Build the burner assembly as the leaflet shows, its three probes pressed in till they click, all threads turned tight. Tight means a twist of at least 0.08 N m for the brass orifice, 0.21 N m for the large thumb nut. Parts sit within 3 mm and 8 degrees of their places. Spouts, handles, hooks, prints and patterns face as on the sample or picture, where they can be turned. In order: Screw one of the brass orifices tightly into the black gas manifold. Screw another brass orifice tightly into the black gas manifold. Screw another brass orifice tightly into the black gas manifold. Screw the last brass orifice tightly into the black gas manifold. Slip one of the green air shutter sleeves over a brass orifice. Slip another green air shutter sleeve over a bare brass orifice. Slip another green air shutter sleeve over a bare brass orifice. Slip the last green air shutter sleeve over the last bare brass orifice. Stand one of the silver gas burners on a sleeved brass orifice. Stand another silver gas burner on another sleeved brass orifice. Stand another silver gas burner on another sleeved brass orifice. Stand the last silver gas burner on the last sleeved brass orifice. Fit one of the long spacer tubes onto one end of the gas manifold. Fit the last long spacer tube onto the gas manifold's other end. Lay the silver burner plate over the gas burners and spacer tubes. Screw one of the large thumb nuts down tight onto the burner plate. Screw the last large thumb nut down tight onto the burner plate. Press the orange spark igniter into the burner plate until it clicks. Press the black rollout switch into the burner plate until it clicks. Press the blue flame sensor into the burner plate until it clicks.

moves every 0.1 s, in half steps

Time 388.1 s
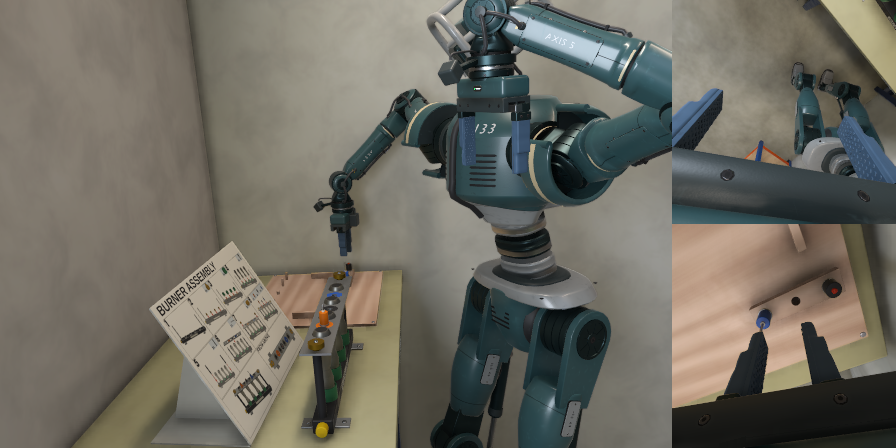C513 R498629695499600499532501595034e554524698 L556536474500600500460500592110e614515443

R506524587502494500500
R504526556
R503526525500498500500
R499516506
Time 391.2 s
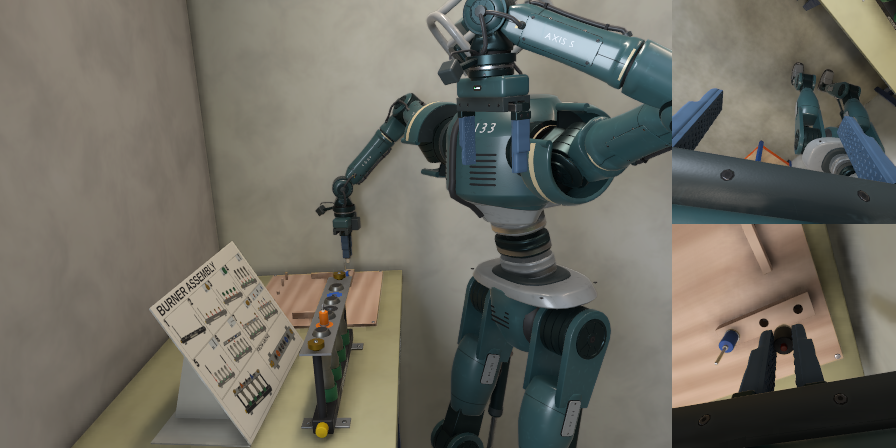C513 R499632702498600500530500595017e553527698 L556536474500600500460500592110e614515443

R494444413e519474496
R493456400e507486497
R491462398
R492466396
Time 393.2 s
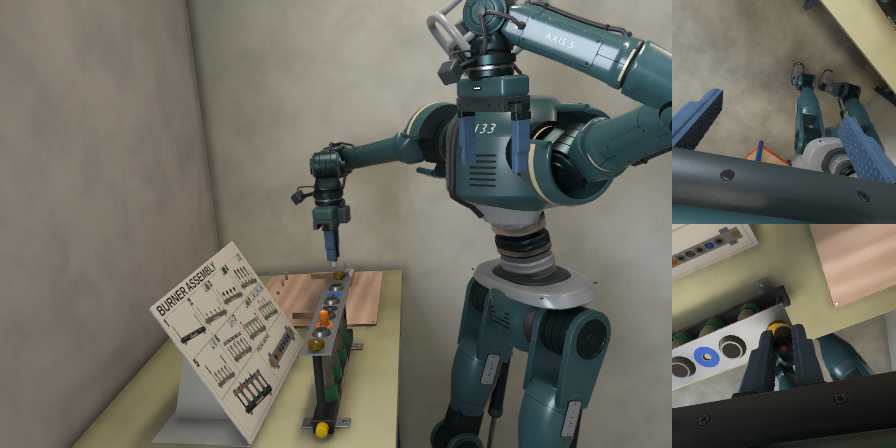C513 R491600588500600500529500596017e496554665 L556536474500600500460500592110e614515443

R494492388
R494494388
R494496388498500500500
R494500388
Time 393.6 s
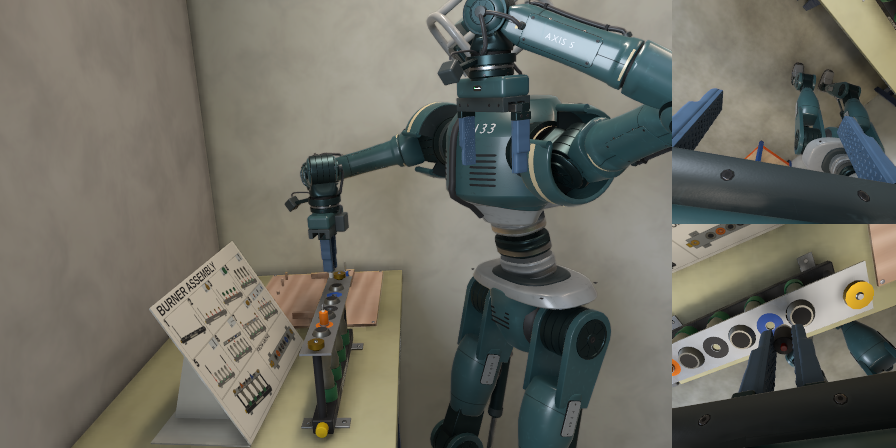C513 R489600567500600500529500596017e486558640 L556536474500600500460500592110e614515443

R495500392
R495500399
R495502411
R496510442
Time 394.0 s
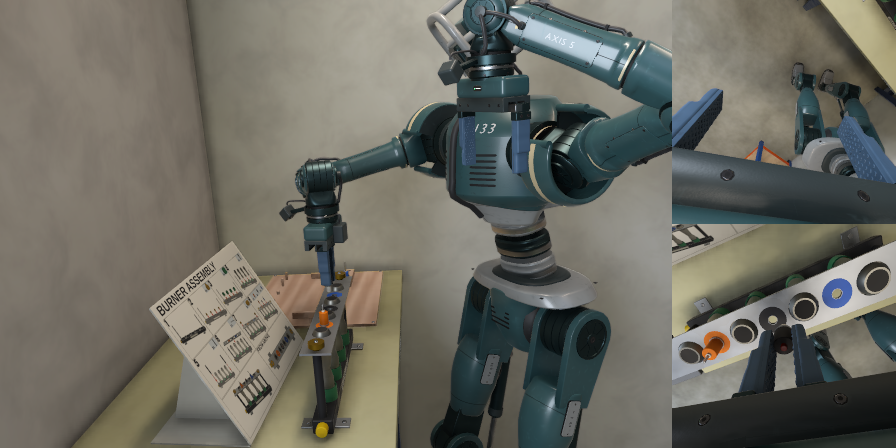C513 R488600544500600500529500596017e483558619 L556536474500600500460500592110e614515443

R497514475
R497512493
R498506498
hold
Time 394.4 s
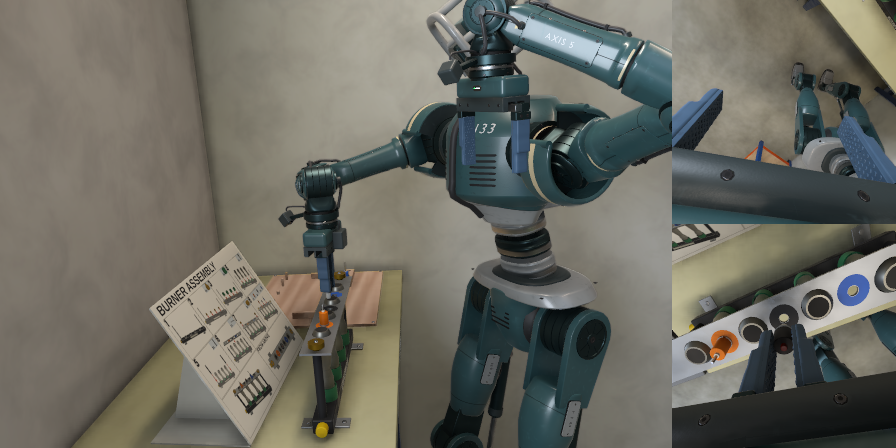C513 R488602542500600500529500596017e484559616 L556536474500600500461500592110e614515443

R500502500
hold
hold
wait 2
R500510500
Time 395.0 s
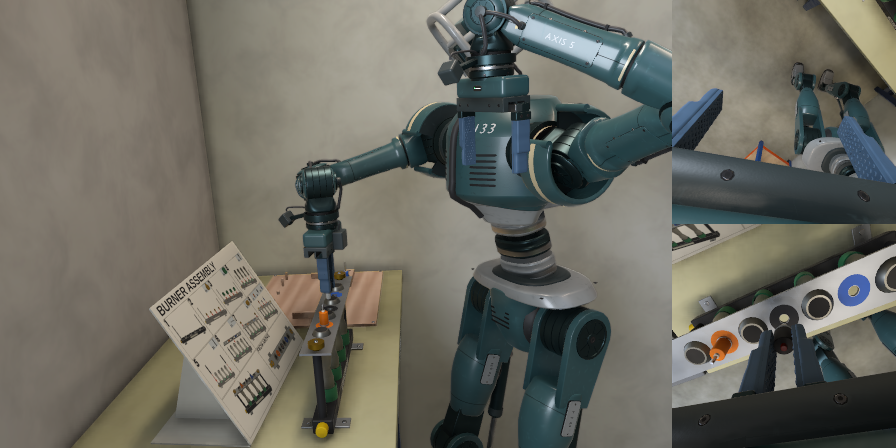C513 R488602542500600500529500596017e484559616 L556536474500600500460500592110e614515443

R500520500
R500530500
R500530500
R500526500
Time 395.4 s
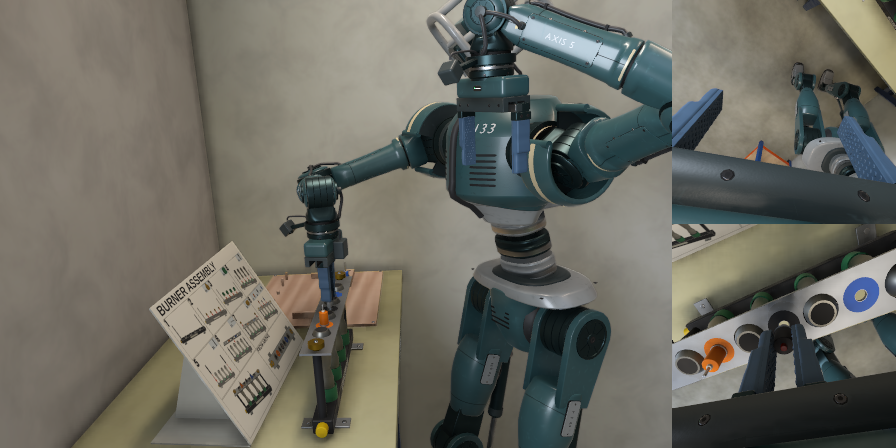C513 R488608542500600500529500596017e484562616 L556536474500600500460500592110e614515443

R502518500
R502510500
R500504500
hold
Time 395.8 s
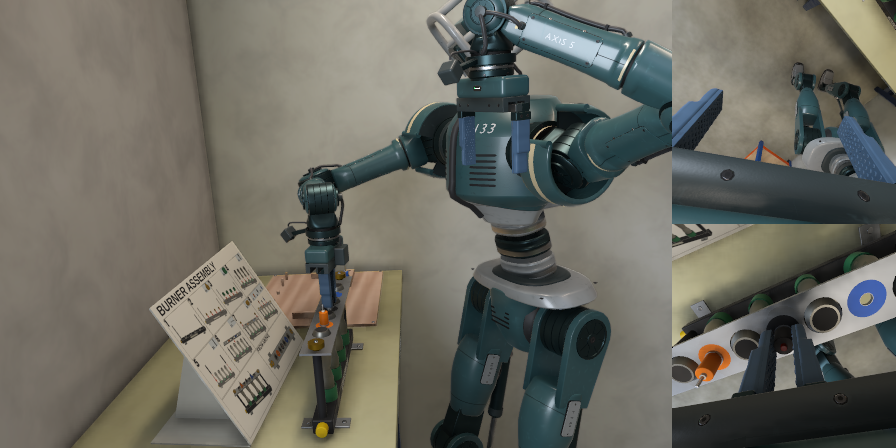C513 R488610542500600500529500596017e485563616 L556536474500600500460500592110e614515443

hold
R500510500
R500522500
R500526500
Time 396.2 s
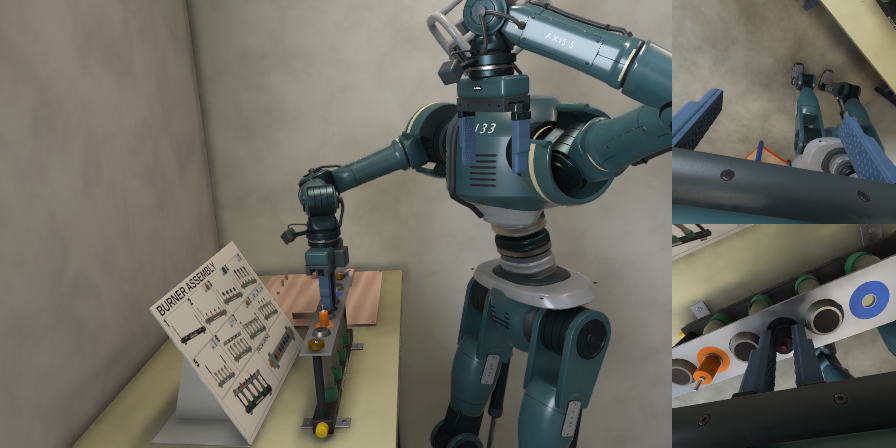C513 R488611542500600499529501596017e485564616 L556536474500600500460500592110e614515443

R500532500
R500534500
hold
R502518500
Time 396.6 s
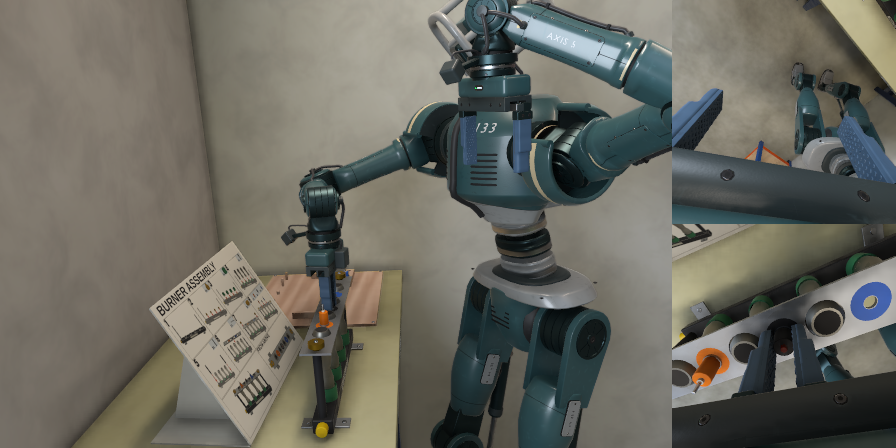C513 R488612542499600499529501596017e485564616 L556536474499600500460500592110e614515443

R502506500
R502502500
hold
hold
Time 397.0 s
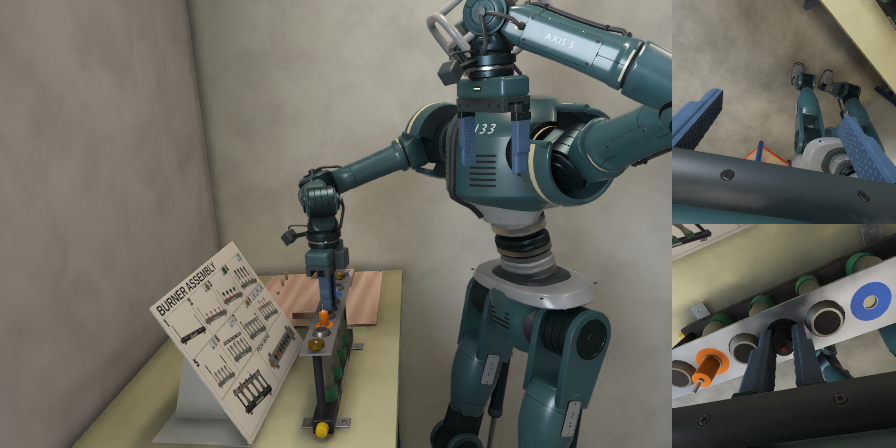C513 R488612542500600499529501596017e485564617 L556536474500600500460500592110e614515443

hold
R500500500
R500498500
hold
hold
R500498500500500498512
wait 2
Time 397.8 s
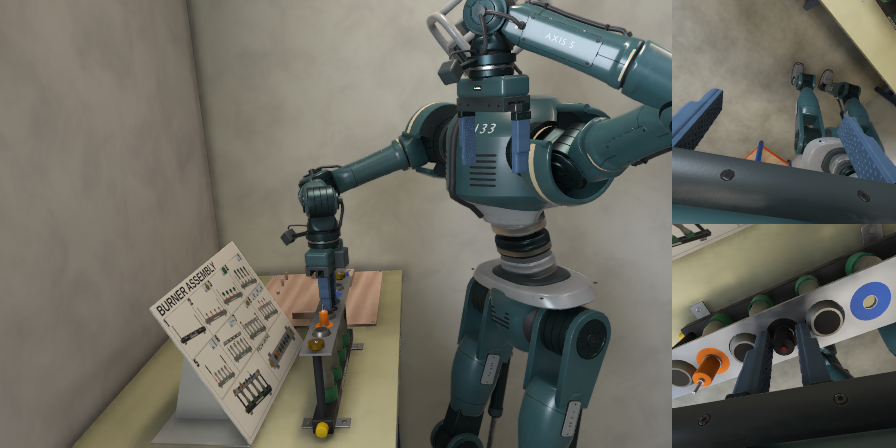C513 R488612542500600499529501596028e485564617 L556536474500600500460500592110e614515443

hold
hold
hold
R502484500
R502466502500500500505
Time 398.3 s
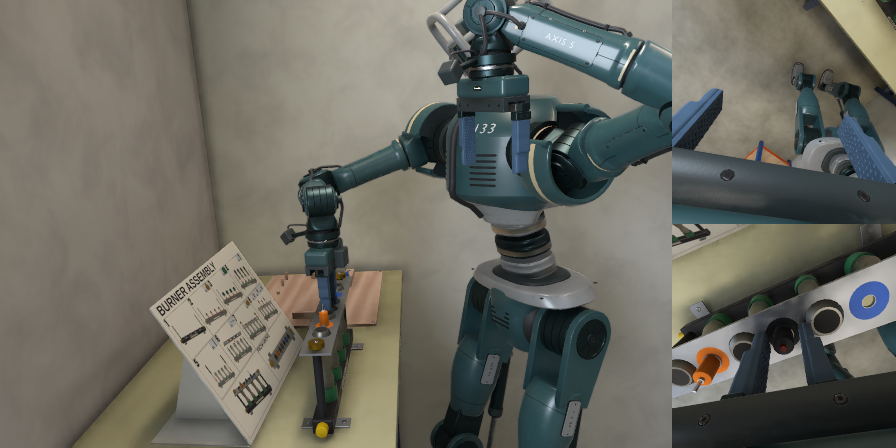C513 R488610542501600500529500596029e485563616 L556536474500600500460500592110e614515443

R501458516
R502462537
R504476568
R504492593
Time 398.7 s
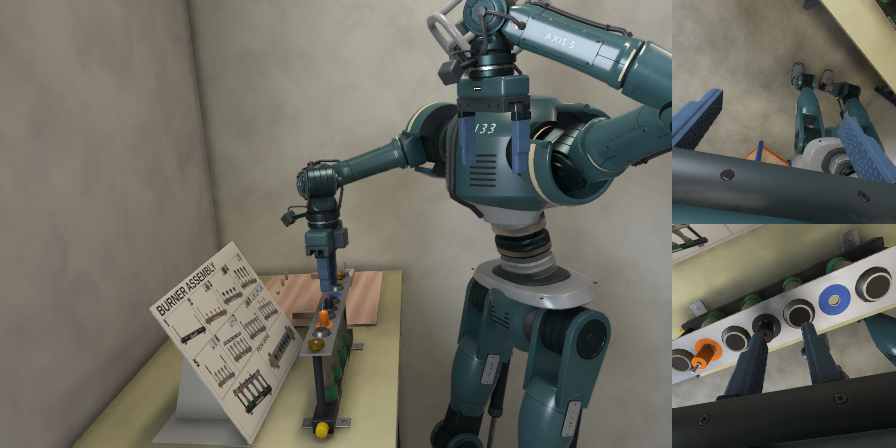C513 R488603550500600499529501596034e484560624 L556536474500600500460500592110e614515443

R503504607
R504506611
R506506612
R506506612
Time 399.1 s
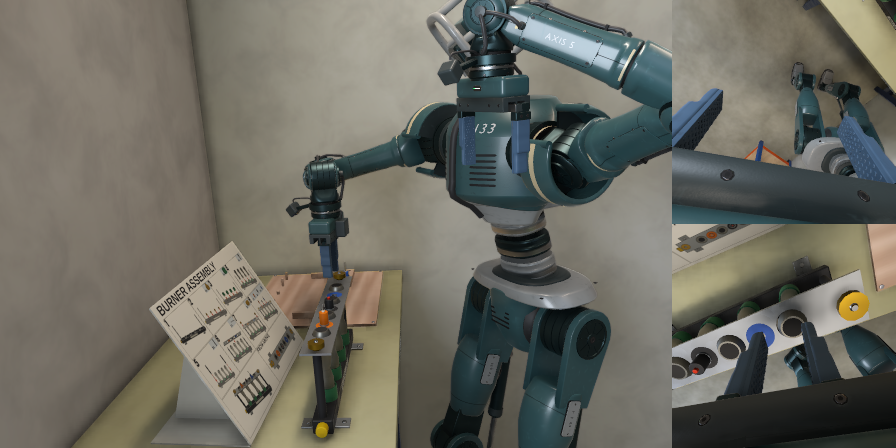C513 R490604574500600499529501596034e488560648 L556536474500600500460500592110e614515443

R507508610e548476611
R507512610
R505514610
R505518610
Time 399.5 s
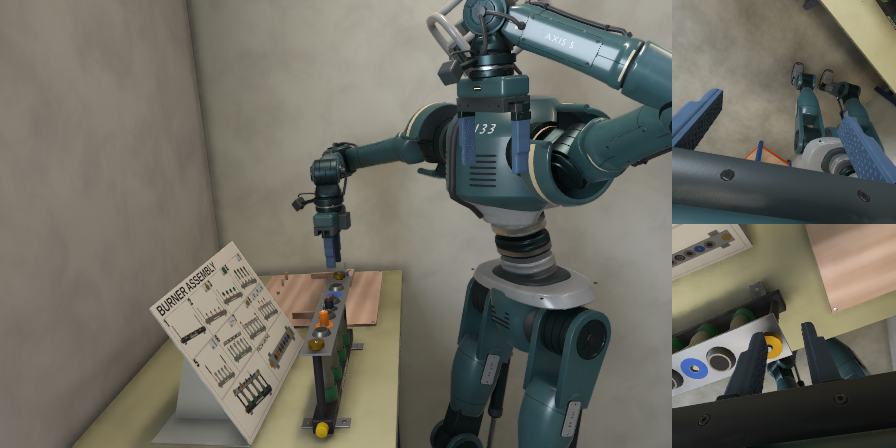C513 R491606597500600499529501596034e501554671 L556536474500600500460500592110e614515443

R507520610
R507524610
R505526610
R507526608
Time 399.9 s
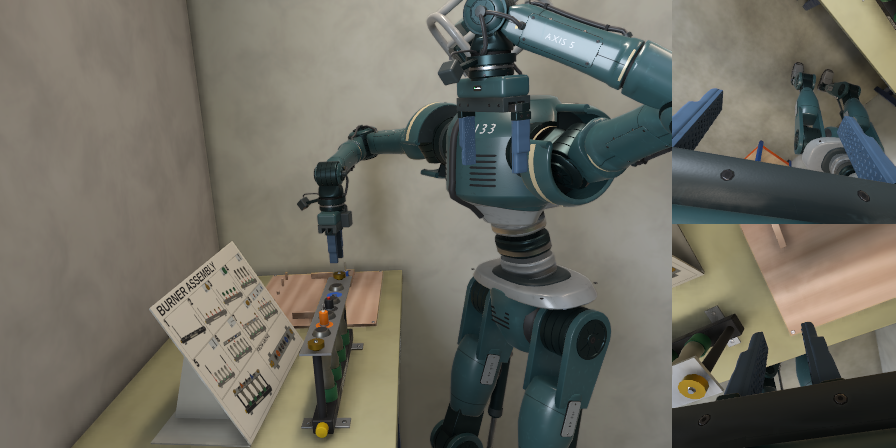C513 R493611620500600499529501596034e520544689 L556536474500600500460500592110e614515443

R507526608
R507528610
R507528610
R507528608e565458512
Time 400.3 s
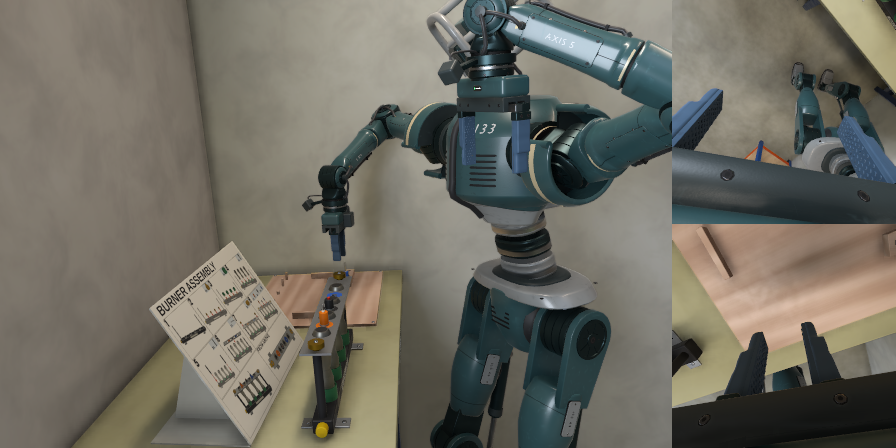C513 R494616644500600499529501596034e538531696 L556536474500600500460500592110e614515443

R506526606e558466508
R507526608e550470505
R507528608
R508526606
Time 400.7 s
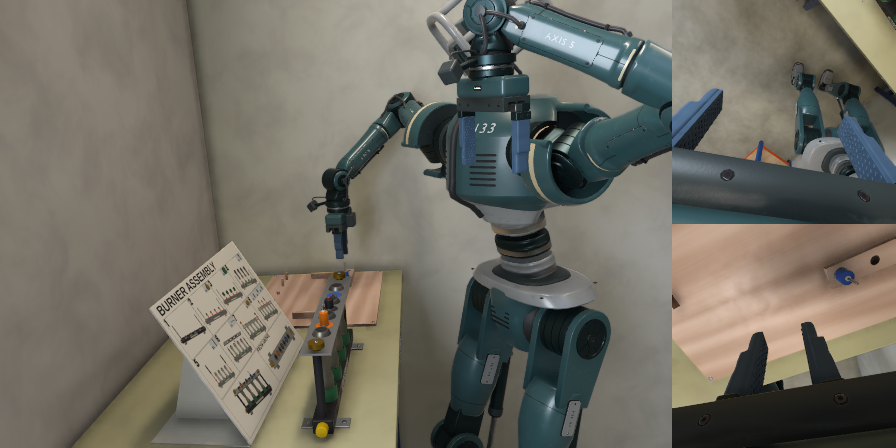C513 R495622667500600499530501596034e549525697 L556536474500600500460500592110e614515443

R507526600
R505526589
R504526558
R503526525
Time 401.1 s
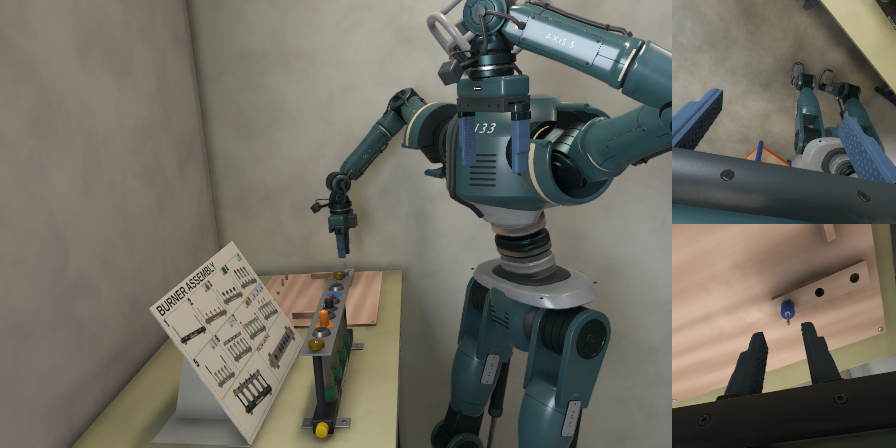C513 R497628685499600499530501595034e551523697 L556536474500600500460500592110e614515443

R501516506
hold
hold
hold
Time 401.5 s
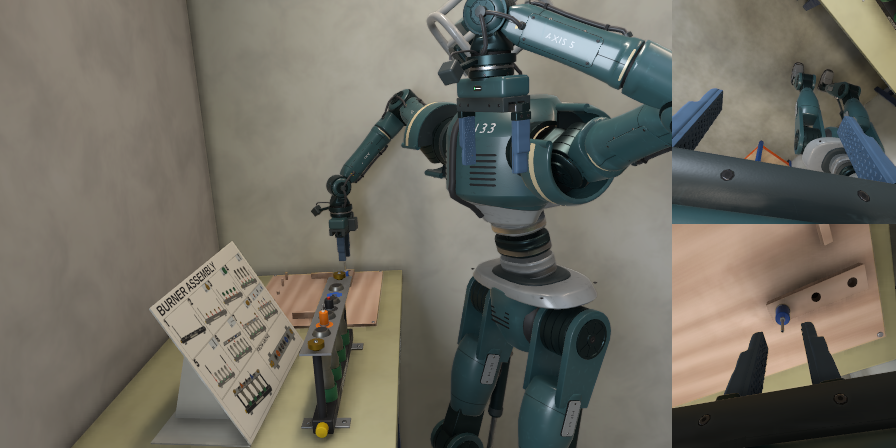C513 R497630686499600500530501596034e550524697 L556536474500600500460500592110e614515443

R498518498
R498536498
R500552498
R500558500
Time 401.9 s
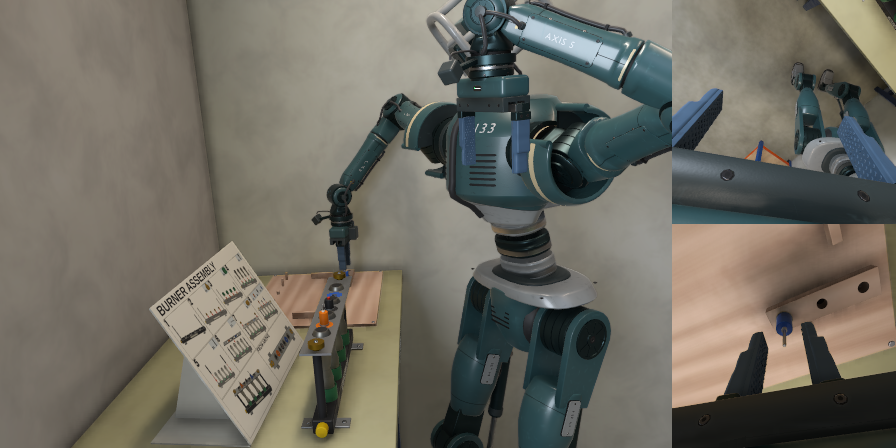C513 R497638685499600500530500596034e546526697 L556536474500600500460500592110e614515443

R500552500
R500538500
R500522500
R500510500
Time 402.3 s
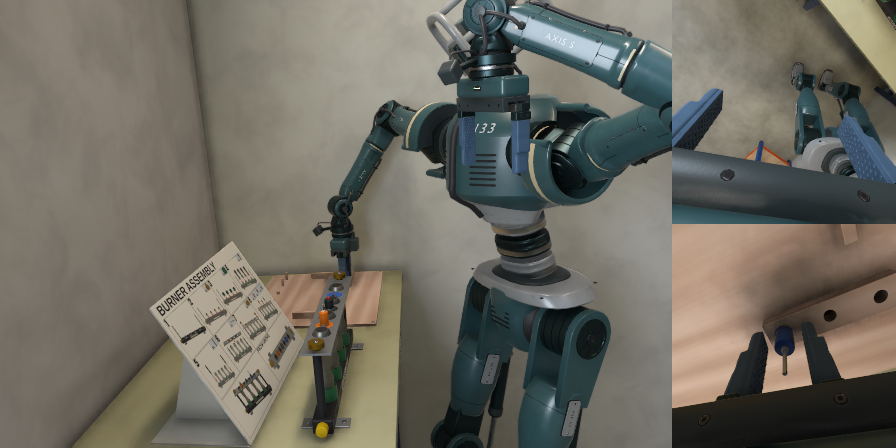C513 R496645685499600500530501595034e540531696 L556536474500600500460500592110e614515443

hold
hold
R500500500500500500467
hold
hold
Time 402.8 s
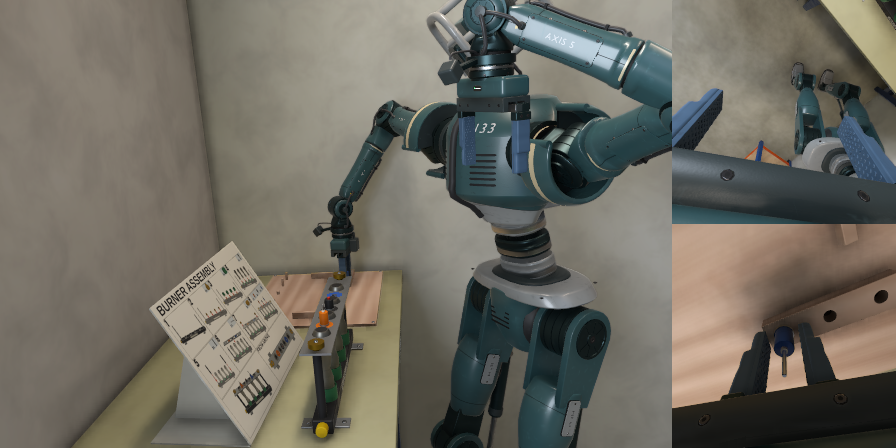C513 R497645686499600500530500595024e540531696 L556536474500600500460500592110e614515443

hold
hold
hold
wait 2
R500484500e516496503
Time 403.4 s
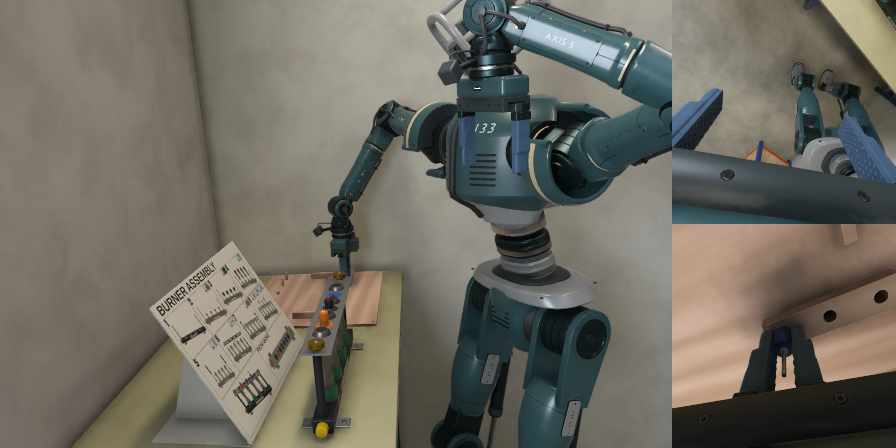C513 R497646686499600500530500595016e540531696 L556536474500600500460500592110e614515443

R499466496
R499444477
R498434454
R497438430
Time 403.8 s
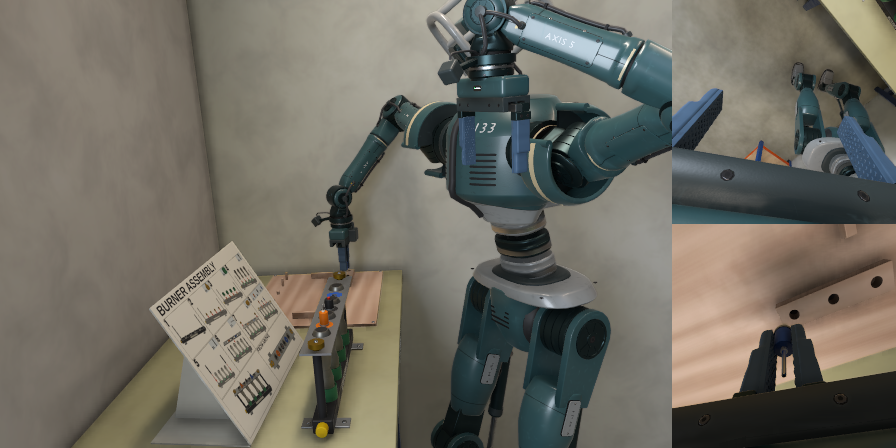C513 R496635681499600500530500596016e546527697 L556536474500600500460500592110e614515443

R495452411
R495458403
R493460398
R495460399
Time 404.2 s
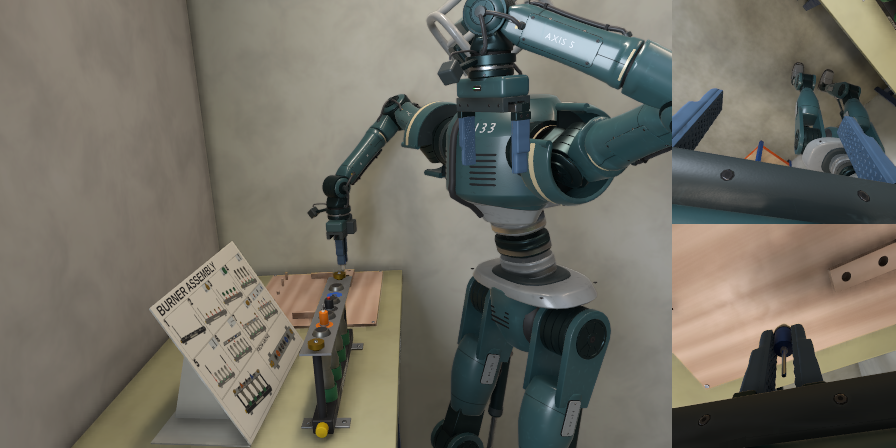C513 R495626663499600500530500596016e544527697 L556536474500600500460500592110e614515443

R495460401
R495460401
R493462400
R493460400
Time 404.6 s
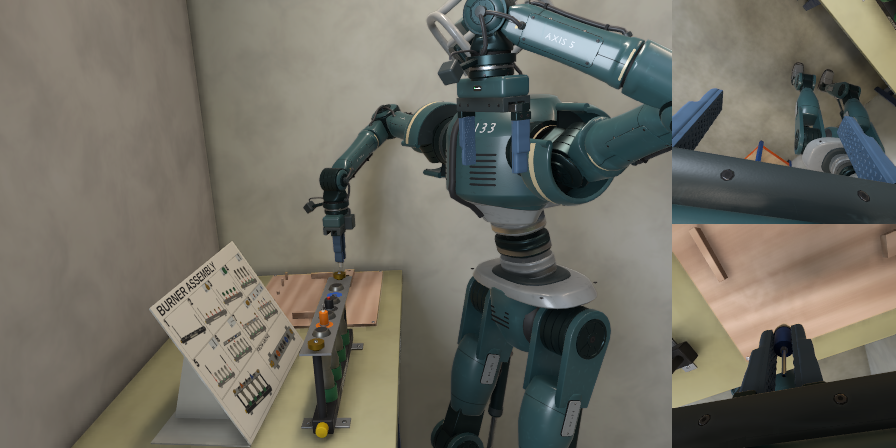C513 R494617639500600500529500596016e535534695 L556536474500600500460500592110e614515443

R495460399
R495460399
R495460399
R495460401
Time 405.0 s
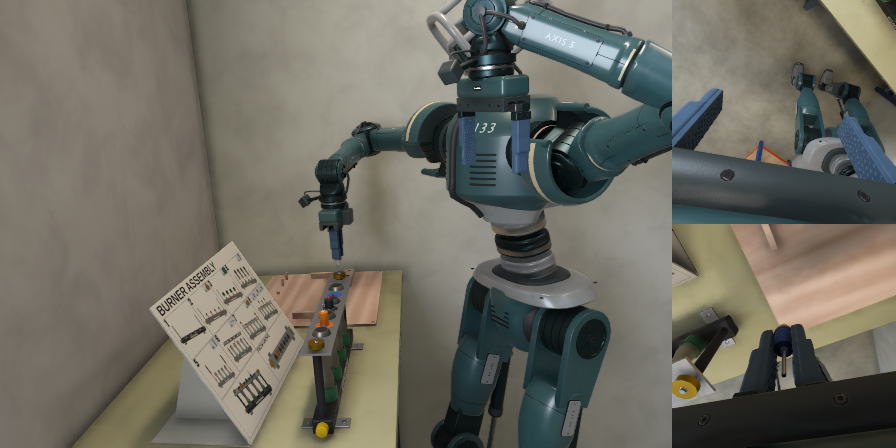C513 R493608618500600500529500596016e518545688 L556536474500600500460500592110e614515443

R495460401e411536429
R495460401e412524417
R495464401
R497478399
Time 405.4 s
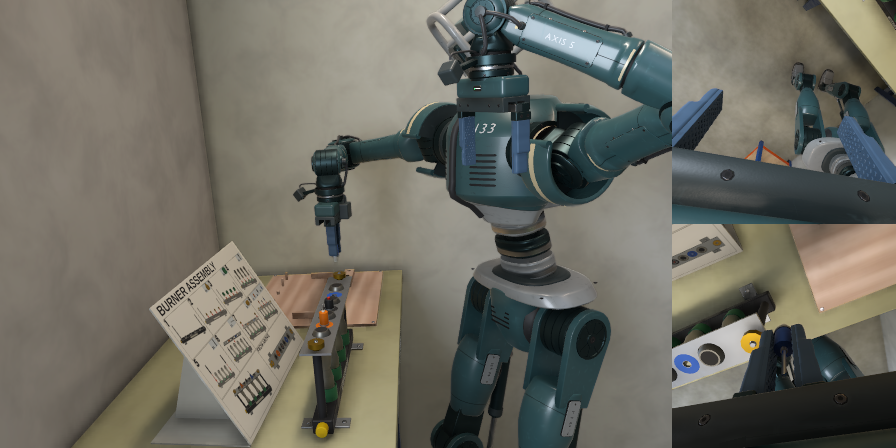C513 R492600597500600500529500596016e500551671 L556536474500600500460500592110e614515443

R495492399
R496502395
R496504395
R497504401
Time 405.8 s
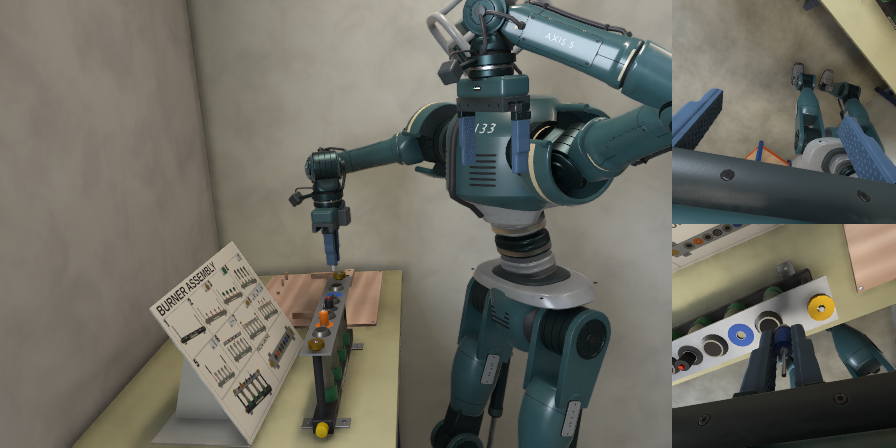C513 R491599575501600500529500596016e488556648 L556536474500600500460500592110e614515443

R496506415
R497510446
R499516475
R499514494
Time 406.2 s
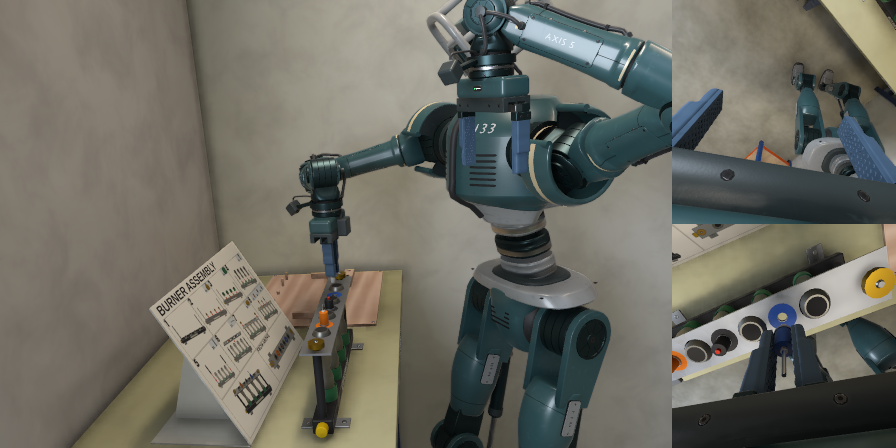C513 R490601562501600500529500596016e485558636 L556536474500600500460500592110e614515443

R500506498
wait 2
R500500500
hold
R500502500
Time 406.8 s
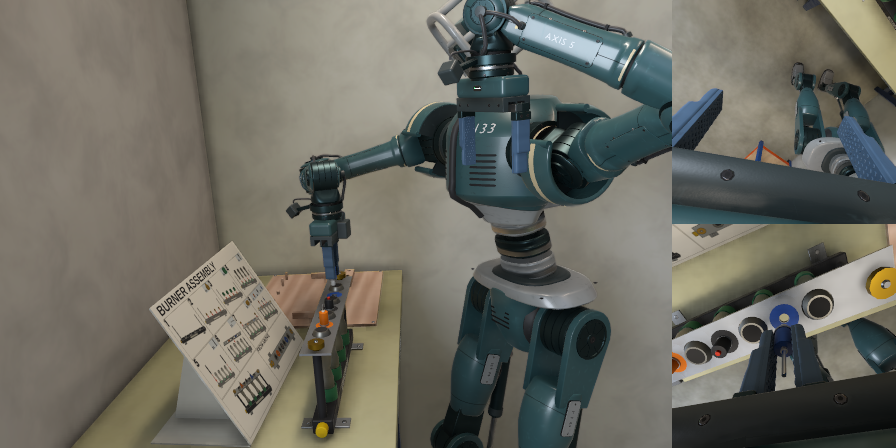C513 R490602562501600500529500596016e485559635 L556536474500600500460500592110e614515443

R500510500
R500522502
R500528502
R500530500
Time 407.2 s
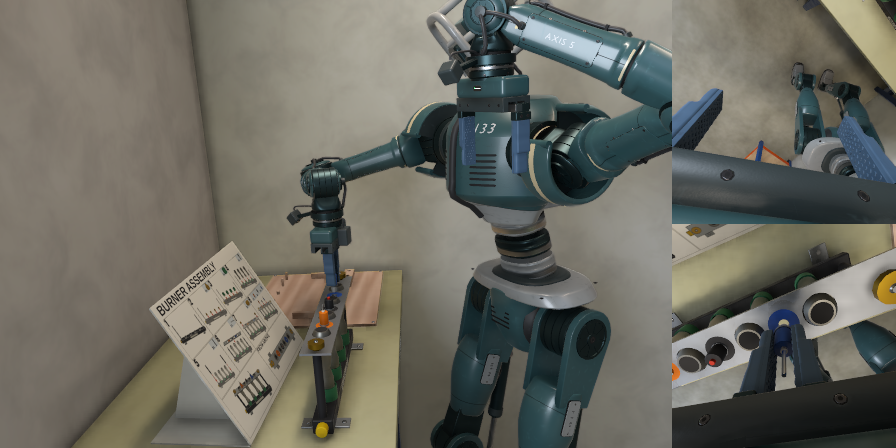C513 R490607562501600500529500596016e485560636 L556536474500600500460500592110e614515443

R500526500
R500520500
R500510500
hold
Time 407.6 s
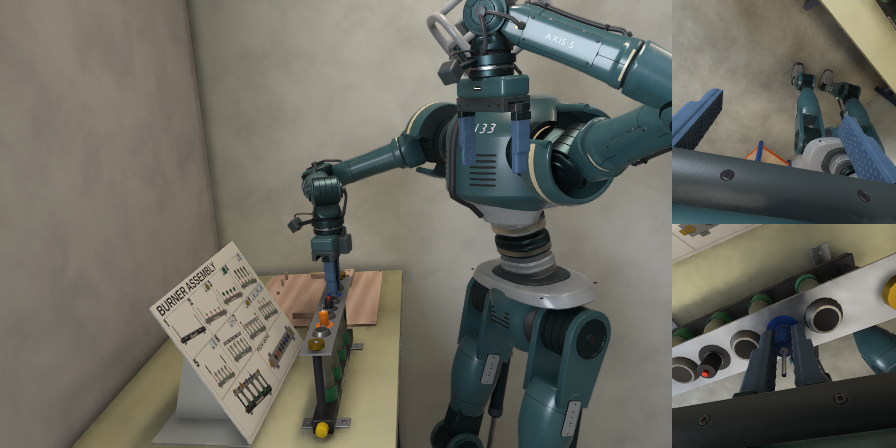C513 R490610562501600500529500596016e486562636 L556536474500600500460500592110e614515443

hold
hold
R500512500
R500522500
R500526500500500498500
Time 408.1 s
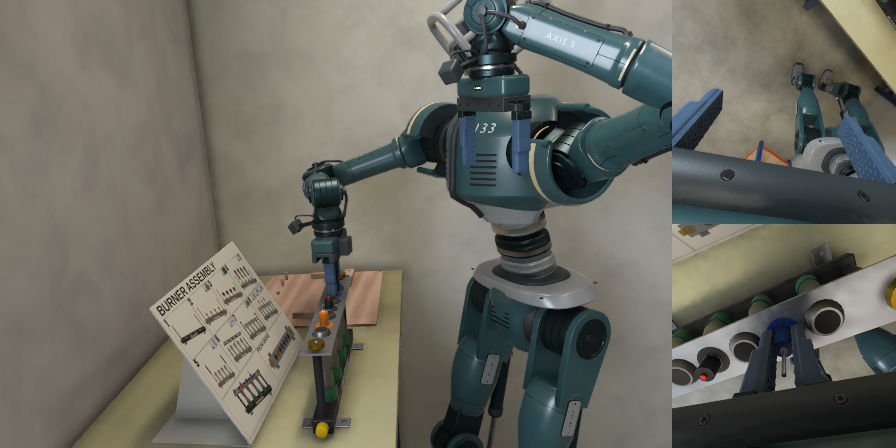C513 R490611562500600499529501596016e486563636 L556536474500600500461500592110e614515443

R500534500
R500536500
R500532500
R500518500
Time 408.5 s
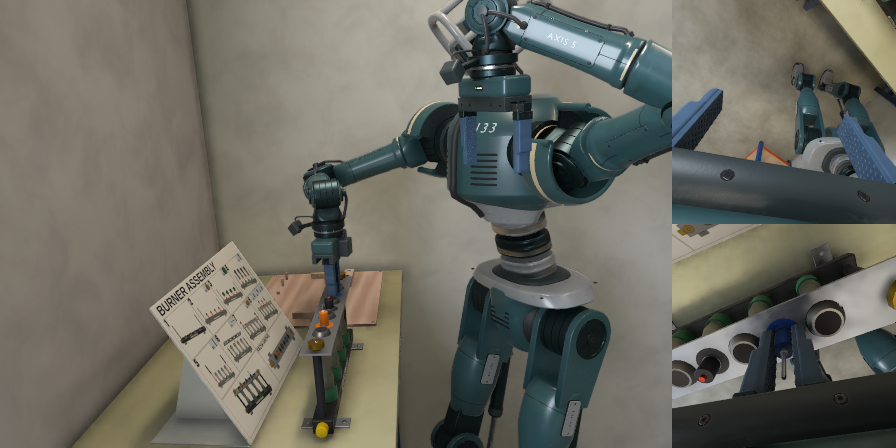C513 R490612562500600499529501596016e486563636 L556536474499600500460500592110e614515443

R500506500
R500504500
hold
hold
hold
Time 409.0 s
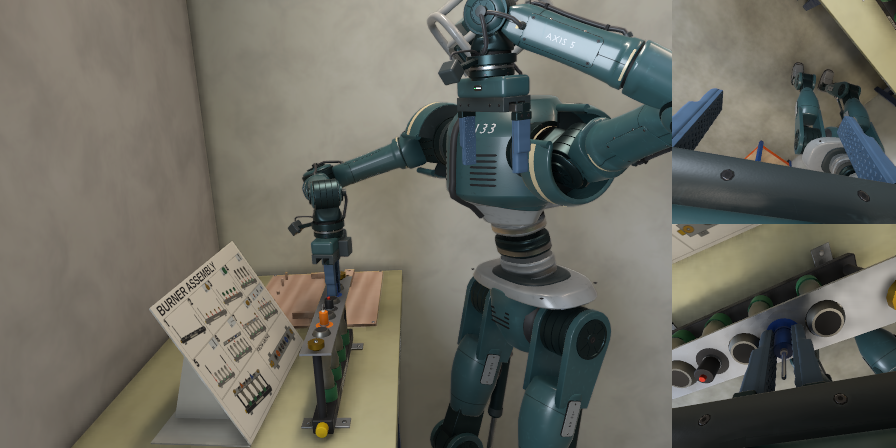C513 R490612562501600499529500596016e486563636 L556536474500600500460500592110e614515443

R500500500
R500498500
hold
hold
R500498500500500498513
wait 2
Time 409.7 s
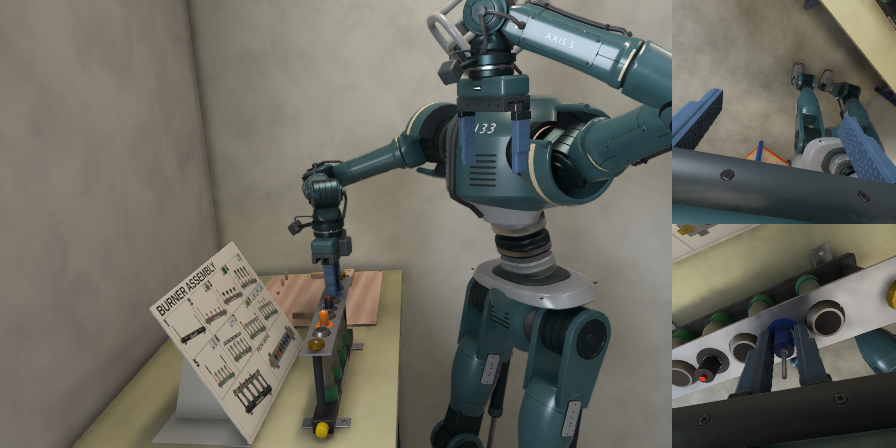C513 R490612562501600499529500596025e486563636 L556536474500600500460500592110e614515443

hold
hold
hold
R500486500500500500531
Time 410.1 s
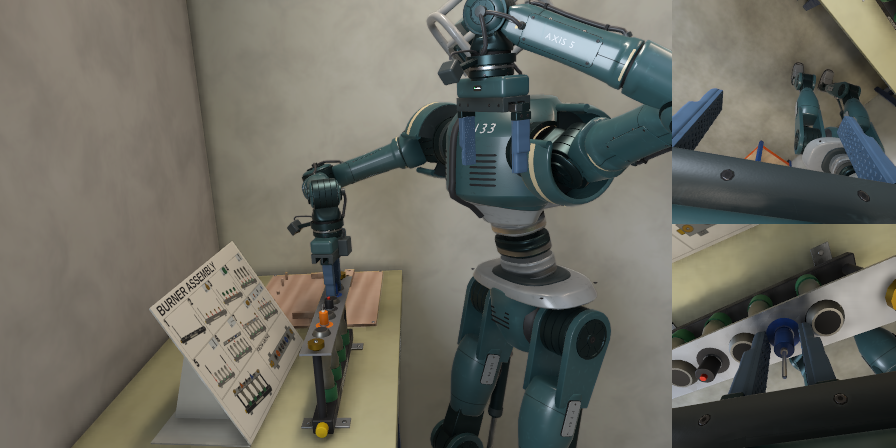C513 R490611562501600500529500596029e486563636 L556536474500600500460500592110e614515443

R500470500
R500448500
R500432500
R491426502e488452497
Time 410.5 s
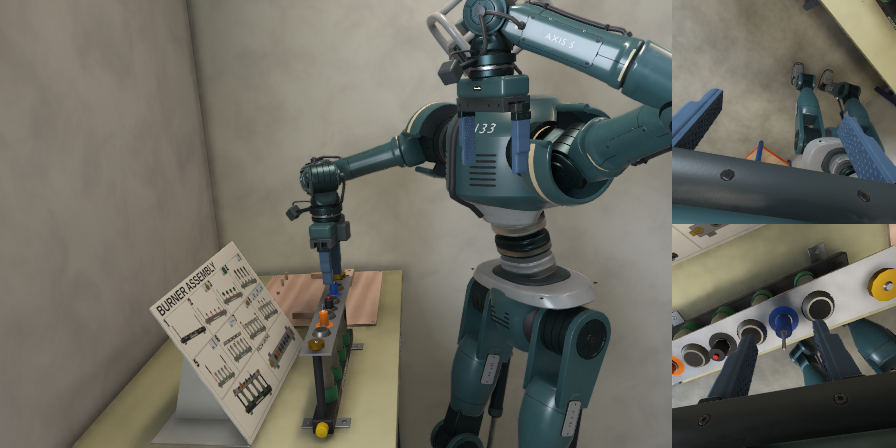C513 R490601562501600499529500596058e485559636 L556536474500600500460500592110e614515443

R480430506e489438506
R465438511500500500500e493446513
R456446513e497454514
R459460511e499458514
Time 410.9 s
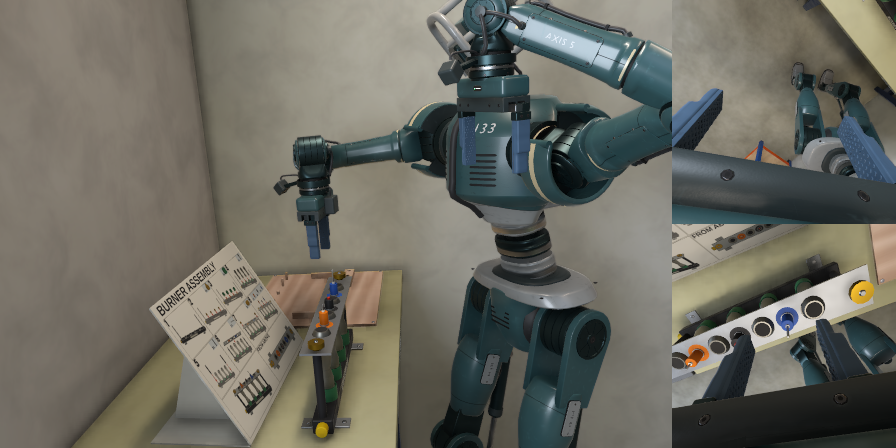C513 R484588564501600499529500596060e483547637 L556536474500600500460500592110e614515443

R469474510e500468510
R485488505
R496496501
hold
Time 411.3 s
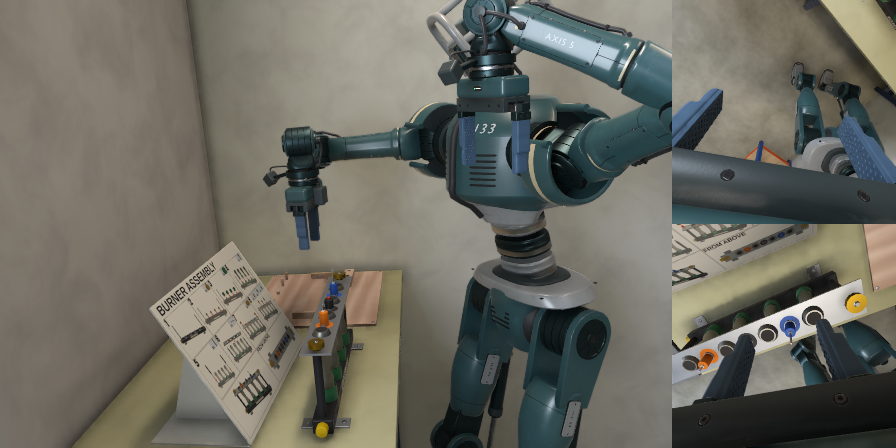C513 R480584565501600499529500596060e483543639 L556536474500600500460500592110e614515443

hold
hold
hold
hold
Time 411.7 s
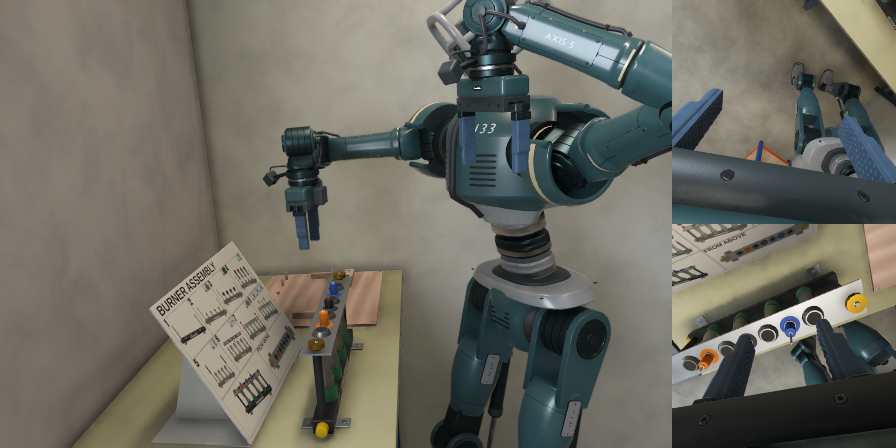C513 R480584565501600499529500596060e483543639 L556536474500600500460500592110e614515443

hold
hold
hold
hold
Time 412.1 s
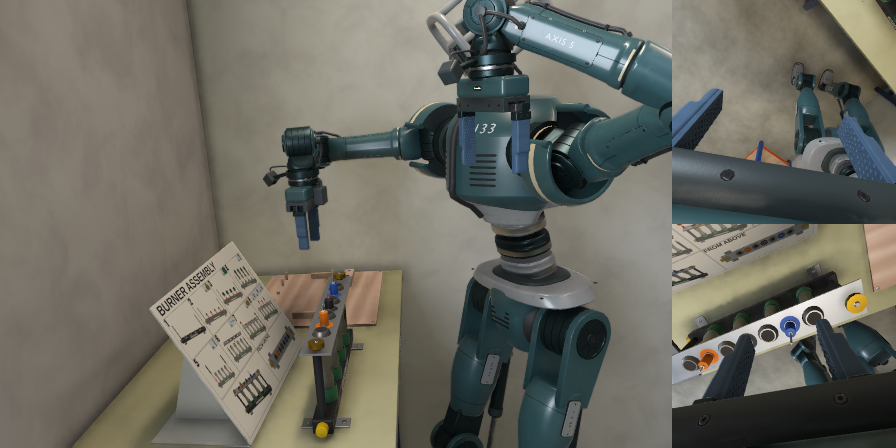C513 R480584565501600499529500596060e483543639 L556536474500600500460500592110e614515443

done
